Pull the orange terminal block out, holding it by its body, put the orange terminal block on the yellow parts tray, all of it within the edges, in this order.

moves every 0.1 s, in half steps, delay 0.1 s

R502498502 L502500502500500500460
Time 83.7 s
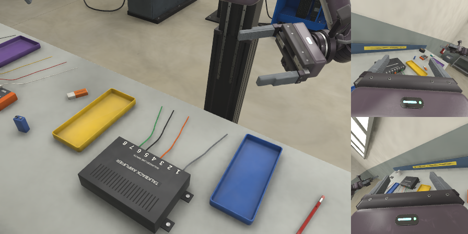C542 R417561439522507403411543483110e449564568 L535568375402507482481472594110e629594450

L496504500503498494460
L486512496506494487460
L476520495509490479500
L470526494511486473500
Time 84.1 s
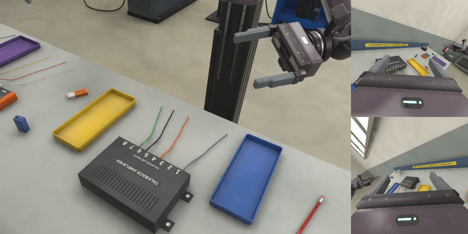C542 R417561439522507403411543483110e449564569 L531571374404517478474471592095e629593447

L468528494511486471460
L468530494511486471460
L468532494512486469464
L468532494512486469500
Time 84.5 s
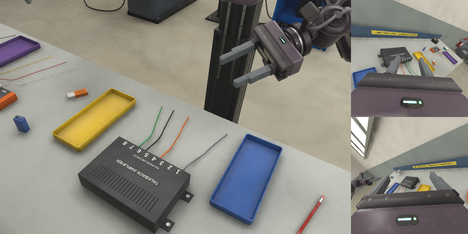C542 R417561439522507403411543483110e449564569 L524578372413540471458470586037e630589435

L468534494511486471500
L468536496513486471500
L468536496514486469500
L468538496512486469500e449462407
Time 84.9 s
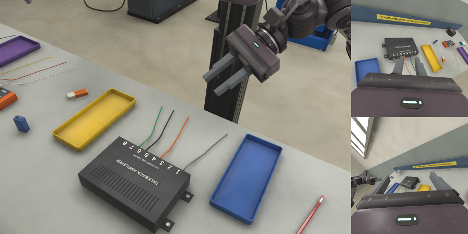C542 R417561439522507403411543483110e449564569 L516586371428562468442473577030e625582415

L466542496511486471500e440456412
L466544496512486469500e429458417
L466546496511486471500e420454426
L464546500513486471500e426434427
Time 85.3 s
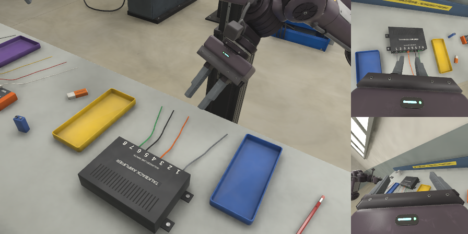C542 R417561439522507403411543483110e450564569 L508596369448579467429482568030e610573397

L464548500513488471500e424416430
L464552498511488471500e416414442
L466556498511486471500e408428459
L468556496511488473500e404446477
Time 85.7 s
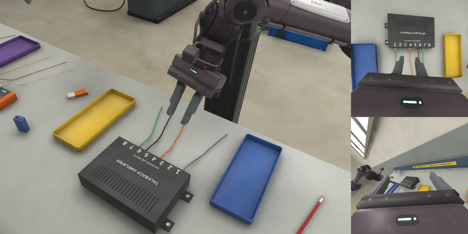C542 R417561439522507403411543483110e450564569 L499608368470591471419492559030e592556385

L474548499509490477500e417464490
L482536500506494485500e438474497
L490520501503496492500e462482499
hold
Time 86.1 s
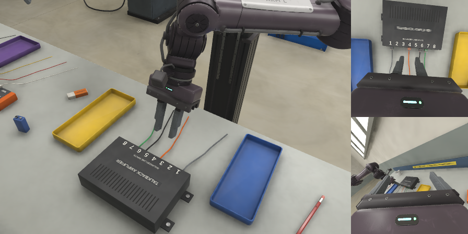C542 R417562439522507403411543483110e450564569 L494617368484595474416500554030e579549383

hold
hold
hold
L502500500
hold
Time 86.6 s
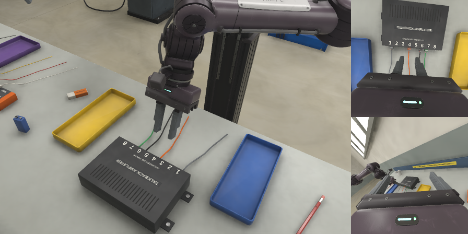C542 R417561439522507403411543483110e450564569 L494617368484595474416500554030e579549383

L502508498
L502518496e496496500
L501532492e492492499
R504498500 L497540488e492492499
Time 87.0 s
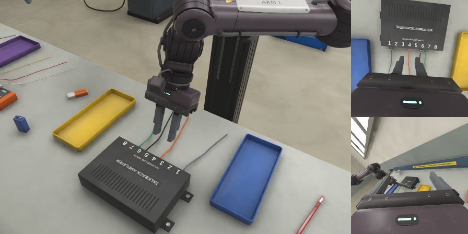C542 R417561439522507403411543483110e450564569 L494620367484595474416500554030e578548383

L495544487e488496501
L495542489e488502503
L497536492
L499530494
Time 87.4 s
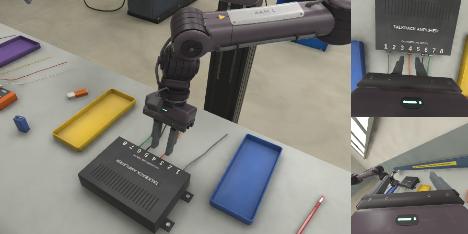C542 R417561439522507403411543483110e450564569 L492630364484595474416500554030e576549384

L498522496
L500516496
L502508498
hold
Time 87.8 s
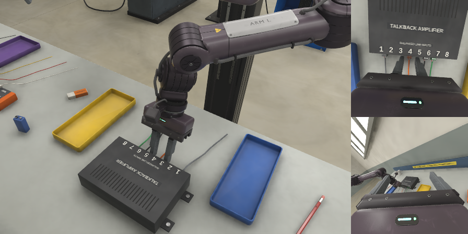C542 R417561439522507403411543483110e450564569 L492635363484595474416500554030e575550384

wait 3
L504498500
L506496501
hold
hold
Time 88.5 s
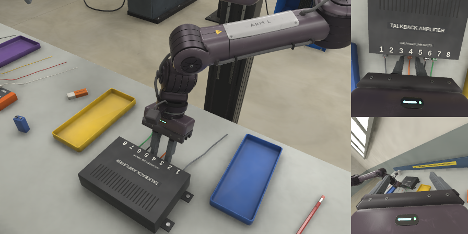C542 R417561439522507403411543483110e450564569 L492634363484595474416500554030e576550384

hold
L502500500500500500470
hold
hold
hold
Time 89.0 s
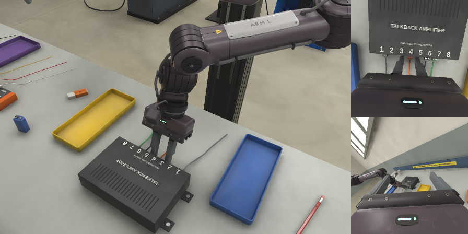C542 R417561439522507403411543483110e450564569 L492634363484595474416500554026e576550384

hold
L504498500
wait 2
L506498503
L507498507
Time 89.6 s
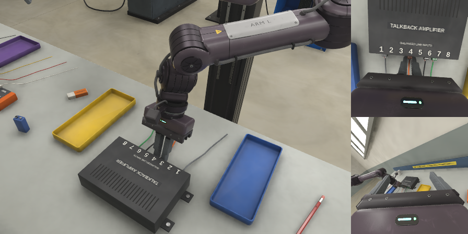C542 R417562439522507403411543483110e450564569 L492635363484595474416500554011e576550384

L511498511
L516498520
L521496529
L523496531
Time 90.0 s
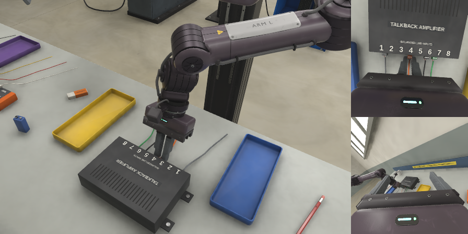C542 R417562439522507403411543483110e450564569 L494635366484595474416500554011e578551384

L514496518
L505500507
hold
L500500500
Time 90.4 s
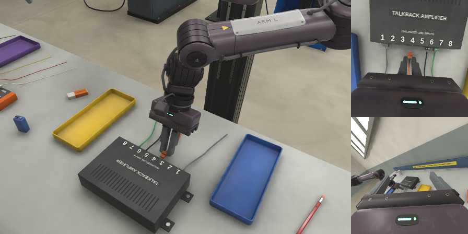C542 R417562439522507403411543483110e450564569 L496634368484595474416500554011e579551384

hold
L504496502
L504492502
L502484500
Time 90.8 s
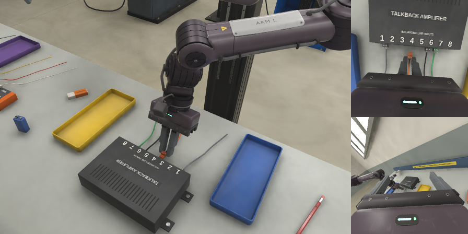C542 R417561439522507403411543483110e450564569 L495634368484595474416500554011e579551384

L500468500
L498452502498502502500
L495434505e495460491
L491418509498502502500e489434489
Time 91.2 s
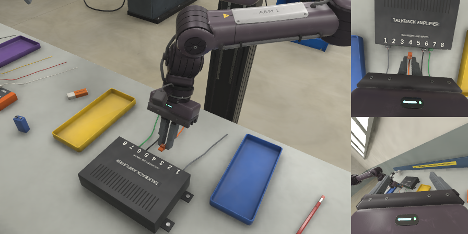C542 R417562439522507403411543483110e450564569 L494624368483595473416500554011e579545382

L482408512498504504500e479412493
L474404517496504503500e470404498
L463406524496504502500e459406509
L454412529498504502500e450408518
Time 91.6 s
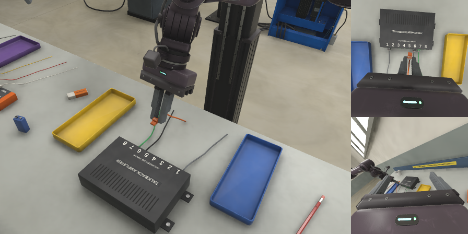C542 R417561439522507403411543483110e450564569 L488603372479593471418500557011e574525382

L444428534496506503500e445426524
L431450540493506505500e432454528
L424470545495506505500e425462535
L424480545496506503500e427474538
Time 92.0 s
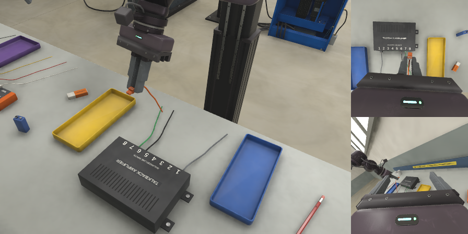C542 R417561439522507403411543483110e450564569 L473592380476592469420500560011e560512388

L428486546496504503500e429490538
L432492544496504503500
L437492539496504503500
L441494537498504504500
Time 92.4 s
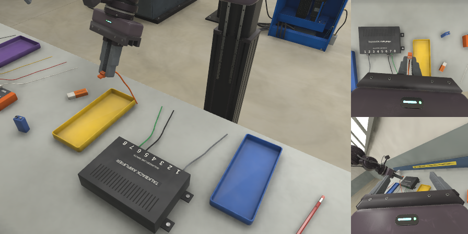C542 R417562439522507403411543483110e450564569 L457590390473590466422500563011e546511397

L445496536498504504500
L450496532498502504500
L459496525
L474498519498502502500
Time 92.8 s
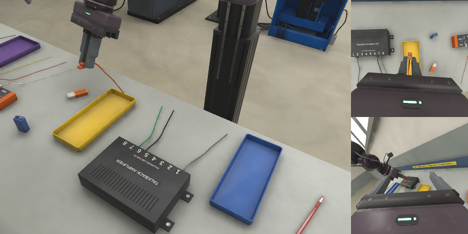C542 R417561439522507403411543483110e450564569 L445589396471589466423500564011e536512404

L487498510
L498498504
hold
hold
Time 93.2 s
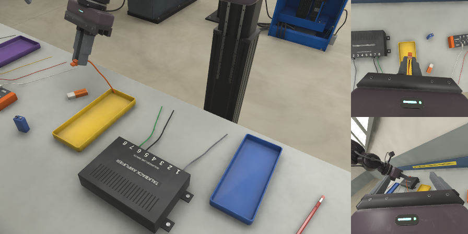C542 R417561439522507403411543483110e450564569 L443589398470589465424500565011e534513406

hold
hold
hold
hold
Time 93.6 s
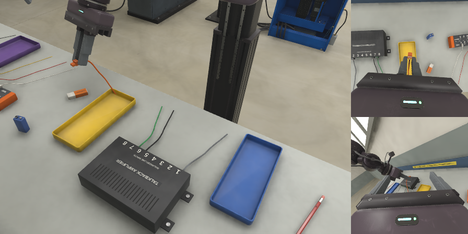C542 R417561439522507403411543483110e450564569 L443589398470589465424500565011e534513406

hold
hold
hold
hold
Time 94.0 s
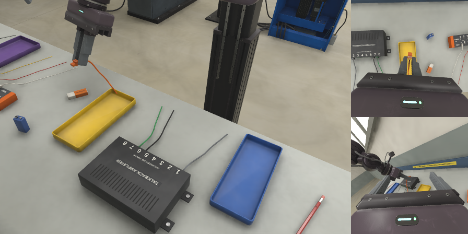C542 R417561439522507403411543483110e450564569 L443589398470589465424500565011e534513406

hold
hold
L502508496
L499522492502502500500
L493542487502506500500
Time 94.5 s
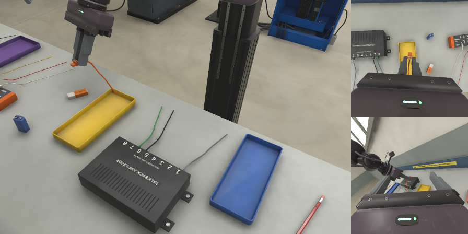C542 R417561439522507403411543483110e450564569 L442591397470589465424500565011e534514406

L492558481502508498500
L490568479502508498500
L488572478502508500500
L488574478500508500500
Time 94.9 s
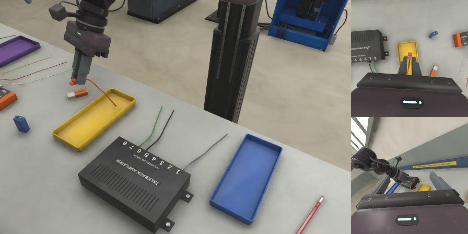C542 R417562439522507403411543483110e450564569 L440604393470590469427500569011e532523406

L490572479500508500500
L492568481502508500500
L492562481502506500500
L493558487500506498500
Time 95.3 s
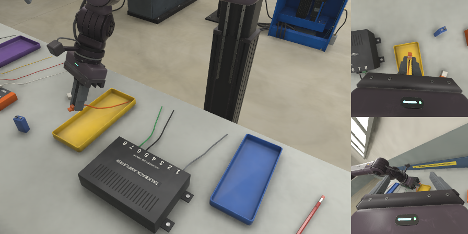C542 R417561439522507403411543483110e450564569 L437620388469591472432500573011e529533409

L497552490500504498500
L499546494500504500500
L502540496
L504530498500502500500e494538519
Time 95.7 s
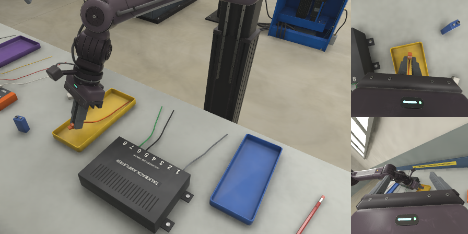C542 R417561439522507403411543483110e450564569 L435632386469591473434500575011e526541413

L504518500
L506510501
hold
hold
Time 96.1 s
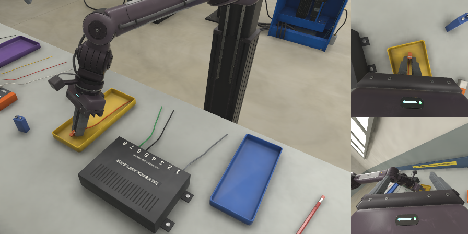C542 R417561439522507403411543483110e450564569 L435636385469591473435500576011e526545415

hold
hold
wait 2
L506496501
hold
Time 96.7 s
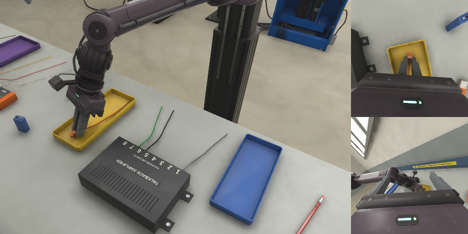C542 R417561439522507403411543483110e450564569 L435636385469591473435500576011e526544414

L506498503
hold
hold
hold
L506498501500500500513
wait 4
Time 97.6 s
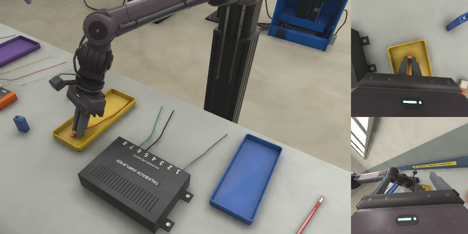C542 R417561439522507403411543483110e450564569 L436636385469591473434500576013e526544414

hold
L506490503
L508478503
L515462506
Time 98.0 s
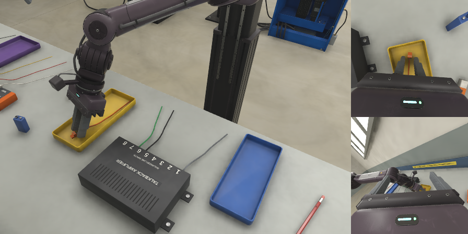C542 R417561439522507403411543483110e450564569 L436635385469591473435500576024e527543413

L523444509
L533430514
L542424517
L548426520
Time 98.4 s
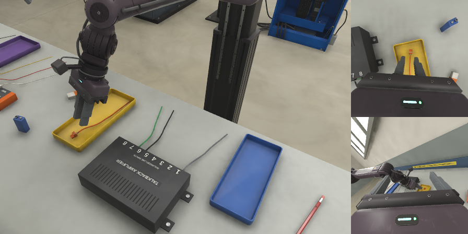C542 R417561439522507403411543483110e450564569 L441622388469591473435500576024e534532402

L550436522
L544452521502500500500
L533468514
L521482509
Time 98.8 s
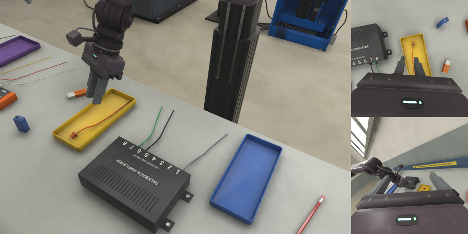C542 R417561439522507403411543483110e450564569 L450610392469591473435500576024e542525396

hold
hold
hold
hold
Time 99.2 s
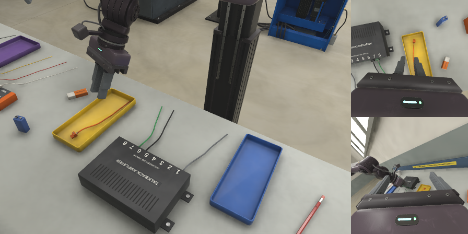C542 R417562439522507403411543483110e450564569 L452609393469591474435500576024e543525395

L504498500
hold
hold
hold
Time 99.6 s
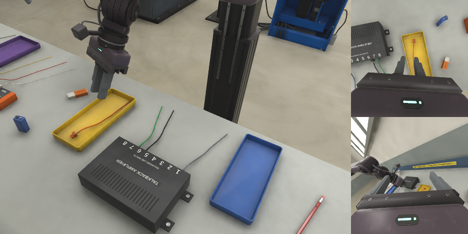C542 R417561439522507403411543483110e450564569 L452609393469591474435500576024e543525395

hold
hold
hold
hold
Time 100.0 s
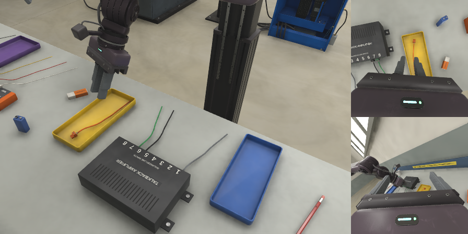C542 R417561439522507403411543483110e450564569 L452609393469591474435500576024e543525395

done
